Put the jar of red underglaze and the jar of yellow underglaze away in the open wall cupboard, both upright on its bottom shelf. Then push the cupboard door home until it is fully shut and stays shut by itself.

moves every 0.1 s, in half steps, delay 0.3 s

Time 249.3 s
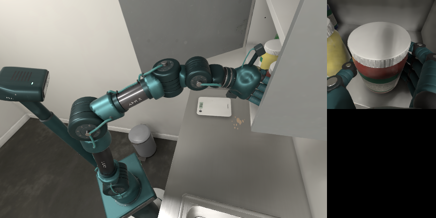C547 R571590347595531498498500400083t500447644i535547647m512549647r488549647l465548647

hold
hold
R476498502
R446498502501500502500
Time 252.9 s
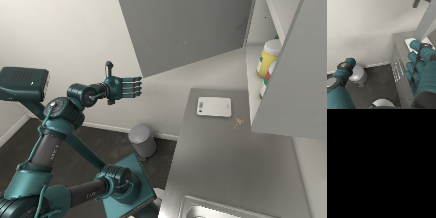C547 R436612406533551579592500461100t500440644i535558647m512557647r488558647l465558647

R559448595498524501500
R561450592498524501500
R558454582498522501500
R550462566498520501500
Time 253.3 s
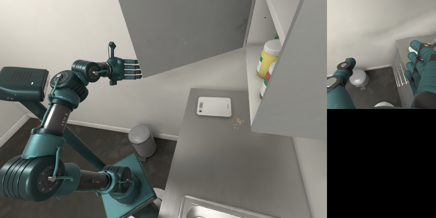C547 R443602426539553575589500454100t500440644i535558647m512557647r488558647l465558647

R534472550500516500500
R522482531500510500500
R510490515
hold
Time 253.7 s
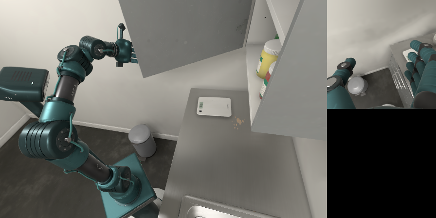C547 R453594440548555569582500443100t500440644i535558647m512557647r488558647l465558647

hold
hold
R514500479502504499500
R526500456502508499500
R541498430502514499500
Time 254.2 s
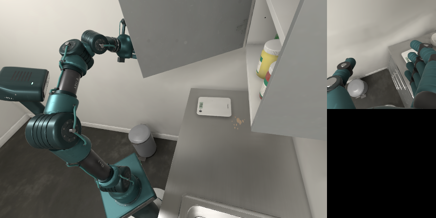C547 R454593442549555568581500441100t500440644i535558647m512557647r488558647l465558647

R550500416500520500500
R556500406500522500500
R556500406500524500500
R558500407499526498500
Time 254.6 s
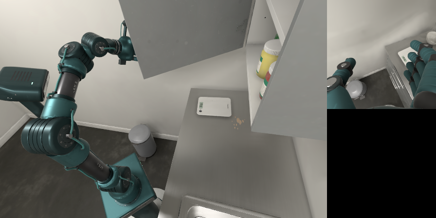C547 R460593432554554565577500436099t500440644i535558647m512557647r488558647l465556647

R560500410501526497500
R564502413501524497500
R568500415500524500500
R570500419500524500500
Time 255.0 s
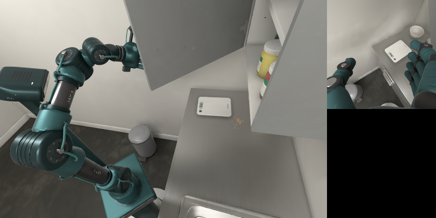C547 R471593414564553555565500424100t500440644i535558647m512557647r488558647l465558647

R572500422500522500500
R572500427501522497500
R572500431499522498500
R571500438499520498500
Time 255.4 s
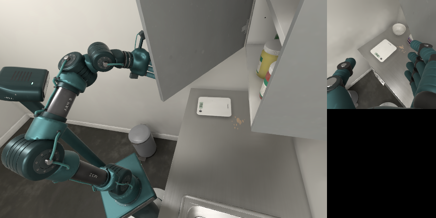C547 R485593397572553545553500415100t500440644i535558647m512557647r488558647l465558647

R570500441499520498500
R569500447501518497500
R566500450501518497500
R562500455502518499500
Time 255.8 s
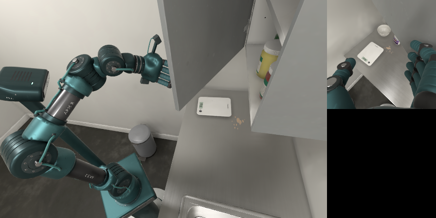C547 R499593383578552534540500408100t500440644i535558647m512557647r488558647l465558647

R559500459500518500500
R558500459499518498500i500501499
R557500462499516498500
R553500467501516497500
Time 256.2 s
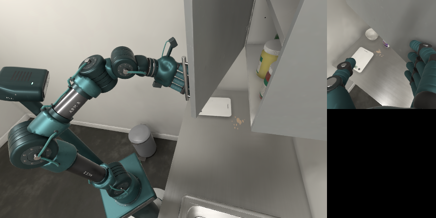C547 R513593374582552525529500404100t500440644i535557647m512557647r488558647l465558647

R552500470501514497500
R548500471499514498500
R545502473500512500500
R542502477500512500500
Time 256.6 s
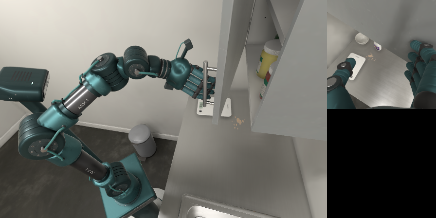C547 R524593366585551516518500402100t500440644i535558646m512557647r488558647l465558647

R540500478499510498500
R540500481499510498500
R537498480502510499500
R533500482500508500500
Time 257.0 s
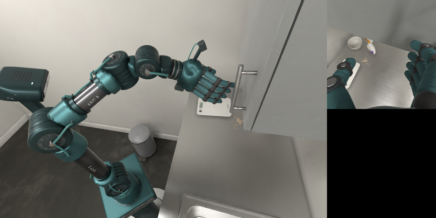C547 R533593361586551509510500401100t500440644i535558646m512557647r488558647l465558647

R528500485499506498500
R517502493499504498500
Ri500504501
Ri500506501
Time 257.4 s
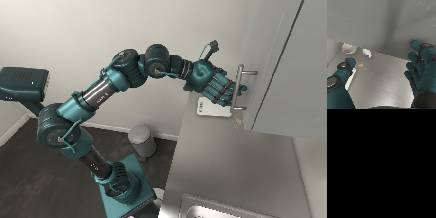C547 R539593357586550503504500400100t500440644i535556646m512557647r488558647l465558647

Ri500507501
Ri500508501
R498502501499494503500t500498500i500512501m500503500r500503500l500503500
R475508504498490505500t500497500i500514500m500504500
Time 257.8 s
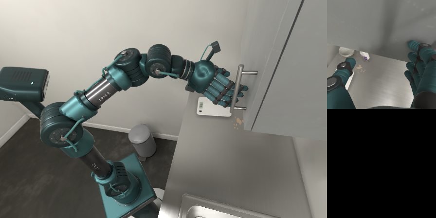C547 R540593356587549500500500400100t500440644i535553646m512557647r488558647l465558647

R442514507500488509500t500498500i500514499m500503500
R408518511500488509500t500495500m500505500r500504500l500504500
R394520514500488509500t500497500i500499500m500503500r500503500l500503500
R396520514499488510500t500494500i500500501m500505500r500505500l500506500
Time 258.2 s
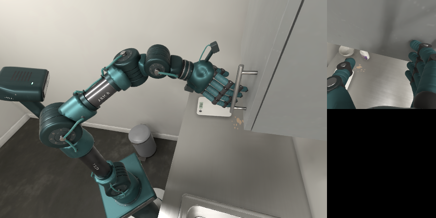C547 R537594357586550502503499400104t500438644i535564647m512560647r488560647l465560647

R417516511499490510500t500498500i500498500m500501500r500502500l500502500
R439512508499494507500t500495500i500502500m500504500r500504500l500504500
R463508504500496504500t500493500i500506500m500506500r500506500l500506500
R483504502t500492500i500508500m500508500r500507500l500506500
